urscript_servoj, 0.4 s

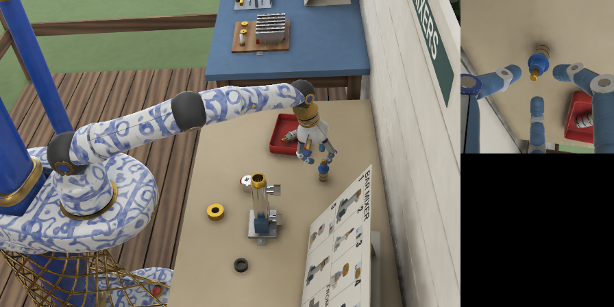R joints -11 68 42 55 -46 58 -100, 653 320 107, 19 10 -98, -85 52 -11, 42, tips 0 -29 147, 25 14 146, -25 15 146. Torso joints 539. Base. Camera 800 -828 1227, -26 68 -68, 96 25 -11
servoj([-0.1851, 1.1846, 0.7358, 0.9660, -0.8112, 1.0062, -1.7501])
rq_move(180)
set_thumb([0.000, -0.029, 0.147])
set_index([0.025, 0.014, 0.146])
set_middle([-0.025, 0.015, 0.146])
set_torso([0.539])
set_base([0.000, 0.000, 0.0000])

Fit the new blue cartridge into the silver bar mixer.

servoj([-0.2110, 1.2584, 0.7128, 0.9118, -0.8242, 0.9701, -1.7587])
rq_move(226)
set_thumb([0.000, -0.015, 0.147])
set_index([0.013, 0.007, 0.147])
set_middle([-0.013, 0.008, 0.146])
